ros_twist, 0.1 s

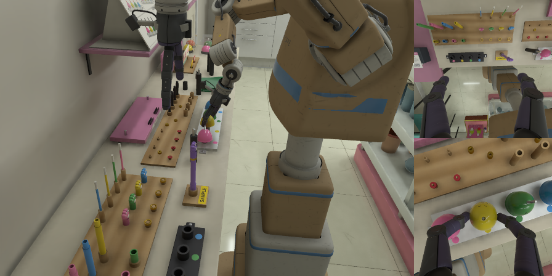R 312 -290 61, 35 -13 -93, -35 -94 0, 48, tips 0 -32 146, 0 33 147. L 342 225 409, 0 0 -100, 0 -100 0, 126, tips 0 75 146, 0 -74 147. Base. Camera 216 854 677, 7 -85 -52, -99 -10 3

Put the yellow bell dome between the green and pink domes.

right_twist: {linear: {x: 0.001, y: -0.003, z: -0.048}, angular: {x: 0.00, y: 0.00, z: 0.00}}
right_gripper: {position: 0.033}
right_thumb: {thumb_x: 0.000, thumb_y: 0.000, thumb_z: 0.000}
right_index: {index_x: 0.000, index_y: 0.000, index_z: 0.000}
left_twist: {linear: {x: 0.000, y: 0.000, z: 0.000}, angular: {x: 0.00, y: 0.00, z: 0.00}}
left_gripper: {position: 0.126}
left_thumb: {thumb_x: 0.000, thumb_y: 0.000, thumb_z: 0.000}
left_index: {index_x: 0.000, index_y: 0.000, index_z: 0.000}
cmd_vel: {linear: {x: 0.000, y: 0.000}, angular: {z: 0.00}}
